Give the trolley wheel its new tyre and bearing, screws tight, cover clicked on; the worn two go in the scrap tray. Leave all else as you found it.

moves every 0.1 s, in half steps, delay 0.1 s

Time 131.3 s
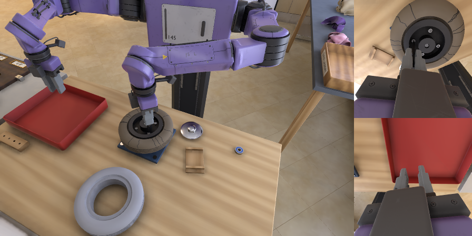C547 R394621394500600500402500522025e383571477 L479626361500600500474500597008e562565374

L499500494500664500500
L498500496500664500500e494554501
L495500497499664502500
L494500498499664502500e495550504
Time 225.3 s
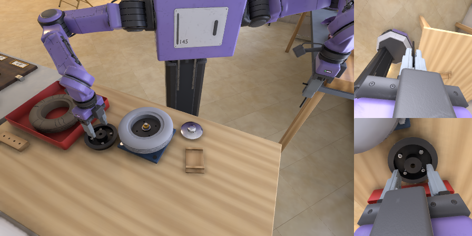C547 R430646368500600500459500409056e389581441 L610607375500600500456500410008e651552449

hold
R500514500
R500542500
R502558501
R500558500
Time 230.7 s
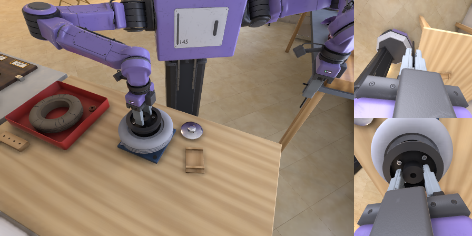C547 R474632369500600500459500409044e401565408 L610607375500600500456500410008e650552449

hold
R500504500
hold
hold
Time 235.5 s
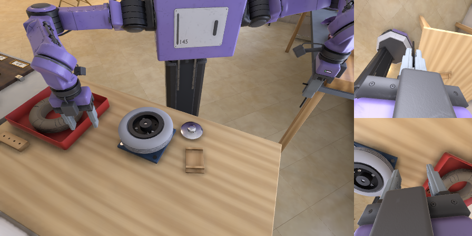C547 R431621351500600500401500485057e392571426 L610607375500600500456500410008e651552449

B500500476
R499500502 B500500458
L496498499 B500500444
R496502502 L494498498 B500500436
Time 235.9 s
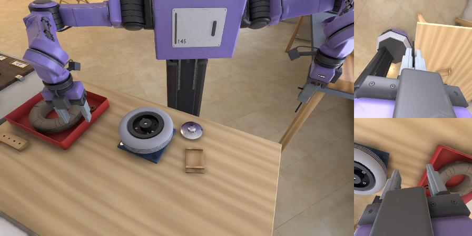C547 R421621360500600500400500494057e389571434 L601607368500600500449500414008e649553440

R496500502 B500500433
B500500435
B500500441
B500500452
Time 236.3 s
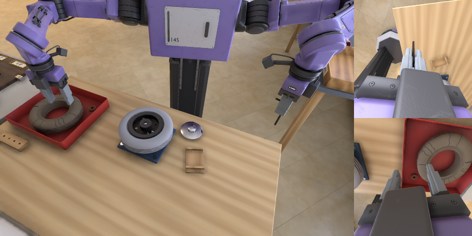C547 R400621382500600500401500514057e384571461 L578607354500600500433500426008e639552415

B500500468
R503500500 L503500500 B500500485
R505500496 L506500502
hold
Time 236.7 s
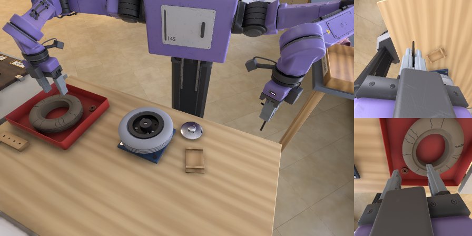C547 R393621392500600499402500522057e383571475 L568607349500600500427500432008e632552403

hold
L500500500
hold
hold
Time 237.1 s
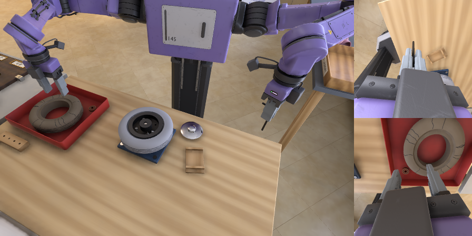C547 R394621391500600500402500522057e383571475 L569607349500600500427500432008e633552403

hold
L458504507500518500500
L413508512500538500500
L377512517500554500500e431464438
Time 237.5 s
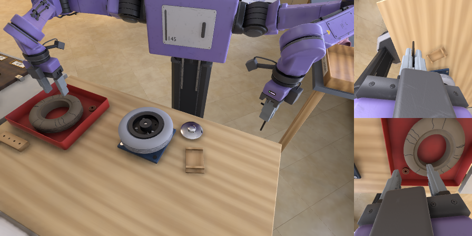C547 R394621391500600500402500522057e383571475 L566607350500600500424500435008e632552403

L360514520500560500500e418468432
L356516522500562503500e410476430
L356516522500562503500e403480433
L357514521500562503500e396486435
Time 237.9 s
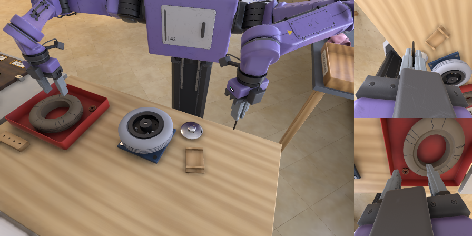C547 R393621391500600500402500522057e383571475 L545610352501600500408501462008e620546392

L356514522500564503500e391494439
L354514521499564502500e385500445
L354516521499564502500e381508449
L354516521499562502500e377512456
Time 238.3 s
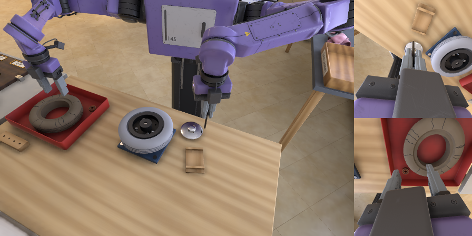C547 R394621391500600500402500522057e383571475 L523612355501600500400501495008e603544382

L354514521500562503500e374518464
L354514521500562503500e372524472
L356514522500564503500e372532480
L357518521499562502500e371538488
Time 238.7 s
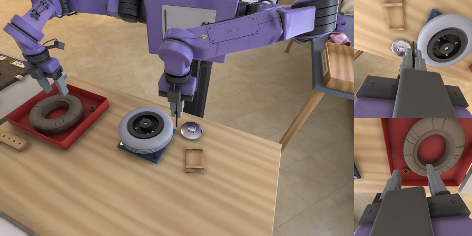C547 R394621391500600500402500522057e383571475 L500614358501600501404501528008e583546376

L366526519499558502500e377544496
L398546515499544502500
L436560511500528503500
L470552503
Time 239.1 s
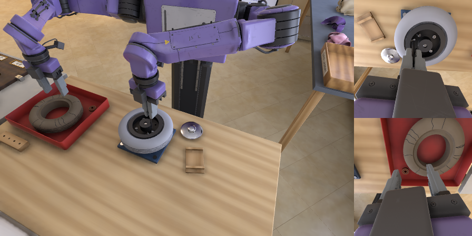C547 R393621391500600500402500522057e383571475 L480619361501600500416501555008e564553374

L490532500
L498514499499502502500
hold
hold
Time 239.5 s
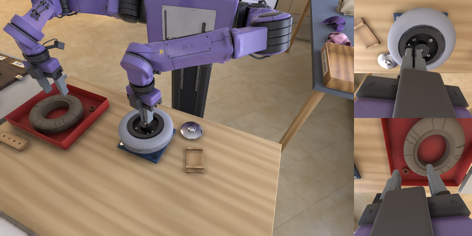C547 R394621391500600500402500522057e383571475 L478625362500600500418499558008e560556374

hold
hold
L500500500500514500500
L497500500500530500500e500512497
L496500502500542500500
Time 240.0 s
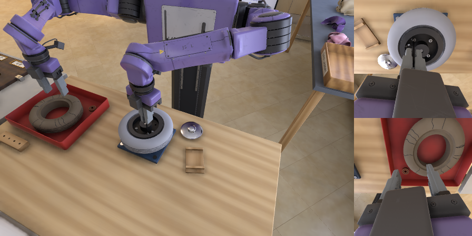C547 R394621391500600500402500522057e383571475 L478625362500600500419500559008e560557374

L496502502500546500500
L496502502500546500500e498520496
L496502502500548500500
L494502501500548500500
